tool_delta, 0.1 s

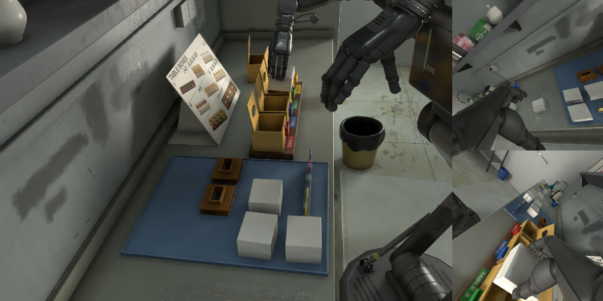R 149 611 1396, -11 99 1, -21 -1 -98, 84, tips 15 -1 126, 21 98 126, 4 97 126, -12 97 122, -28 96 106. L 194 320 618, 0 100 0, 98 0 18, 96, tips 15 12 123, 21 -106 124, 4 -106 125, -13 -107 122, -28 -104 102. Base. Camera 793, -5 56 83, 100 9 0

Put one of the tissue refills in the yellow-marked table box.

R498445507501501500485t500534500i500485502m500486500r500493501l500500500 L500500500
